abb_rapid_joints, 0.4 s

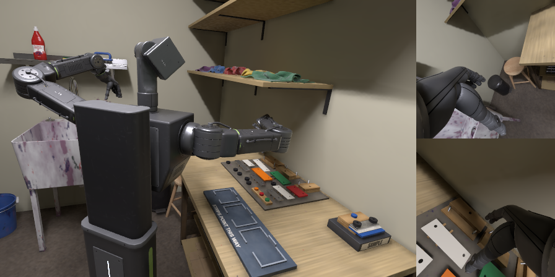R joints 84 45 -84 68 54 -72 71, 674 -367 124, 3 7 -100, 74 -67 -3, 81, tips 13 -11 103, 20 89 104, 5 90 105, -8 34 55, -18 33 50. L joints 39 120 -16 109 115 -68 9, 379 448 375, 0 0 -100, -100 0 0, 81, tips 13 10 103, 18 -89 104, 3 -90 105, -11 -90 102, -24 -88 86. Torso joints 671. Base. Camera -552 -435 559, 89 32 -31, 36 -93 6
T_ROB_R: MoveAbsJ [83.8,45.3,-84.4,68.0,53.7,-72.0,71.3], vmax, fine, tool0;
T_ROB_R: g_MoveTo 80.6;
T_ROB_R: Set_thumb [12.6,-10.6,103.2];
T_ROB_R: Set_index [19.7,89.0,104.3];
T_ROB_R: Set_middle [5.3,89.6,105.3];
T_ROB_R: Set_ring [-8.4,33.6,55.5];
T_ROB_R: Set_little [-17.6,32.6,50.1];
T_ROB_L: MoveAbsJ [38.9,119.8,-16.5,109.2,115.4,-68.4,9.5], vmax, fine, tool0;
T_ROB_L: g_MoveTo 80.6;
T_ROB_L: Set_thumb [12.6,10.4,103.3];
T_ROB_L: Set_index [17.7,-89.1,104.2];
T_ROB_L: Set_middle [3.4,-89.6,105.2];
T_ROB_L: Set_ring [-10.5,-90.1,102.1];
T_ROB_L: Set_little [-23.6,-87.9,85.7];
Set_torso [671.1];
Set_base [0.0,0.0,0.0];

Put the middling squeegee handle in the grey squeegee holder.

T_ROB_R: MoveAbsJ [79.8,51.0,-81.5,62.1,50.4,-70.6,67.2], vmax, fine, tool0;
T_ROB_R: Set_thumb [12.5,-10.3,103.3];
T_ROB_R: Set_index [19.2,89.0,104.3];
T_ROB_R: Set_middle [4.8,89.6,105.3];
T_ROB_R: Set_ring [-8.4,34.2,55.2];
T_ROB_R: Set_little [-17.3,32.6,50.0];
T_ROB_L: MoveAbsJ [38.5,119.7,-16.3,109.2,115.3,-68.4,9.6], vmax, fine, tool0;
Set_base [-0.1,0.0,0.0];
